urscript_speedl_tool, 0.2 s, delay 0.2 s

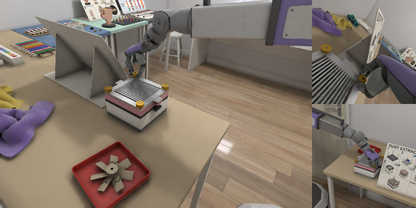R -65 337 673, 0 100 0, -84 0 54, 17, tips 15 31 121, 24 62 123, 6 64 123, -8 31 75, -17 31 66. Base. Camera 1216, 3 58 81, 100 -5 0

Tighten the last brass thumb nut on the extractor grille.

speedl(in_tool([0.000, 0.000, 0.002, 0.00, -0.02, 1.95]), a=5)
rq_move(249)
set_thumb([0.000, 0.000, 0.000])
set_index([0.000, 0.000, 0.000])
set_middle([0.000, 0.000, 0.000])
set_ring([0.001, -0.004, -0.015])
set_little([0.003, -0.001, -0.013])
set_base([0.000, 0.000, 0.00])
